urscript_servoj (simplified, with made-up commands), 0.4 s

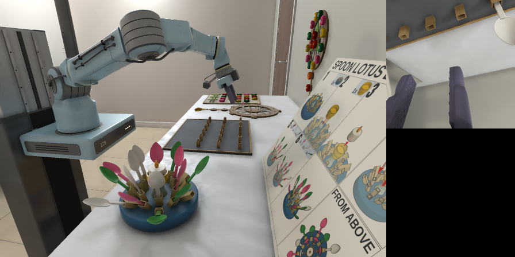R joints 26 71 85 99 114 -94 -69, 638 147 149, 38 -5 -92, 14 99 0, 40. Torso joints 519. Camera 663 -674 315, -21 92 -33, 98 21 -4
servoj([0.4550, 1.2456, 1.4826, 1.7224, 1.9820, -1.6418, -1.2128])
rq_move(113)
set_torso([0.519])

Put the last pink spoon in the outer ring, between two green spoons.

servoj([0.2076, 1.3129, 1.4514, 1.5781, 1.8827, -1.6361, -1.2248])
